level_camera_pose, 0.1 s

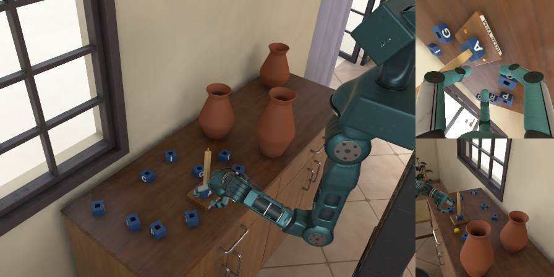R 43 1006 974, -46 82 35, -23 27 -94, 59, tips 0 -38 152, 35 20 152, -31 18 151. Base. Camera 1094, 3 61 79, 100 -5 0
R511751494454582535477527406059t500500500i500500500m500500500 B500500500

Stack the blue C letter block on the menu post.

R499748490453583530479523405063t500499500i500500501m498502501
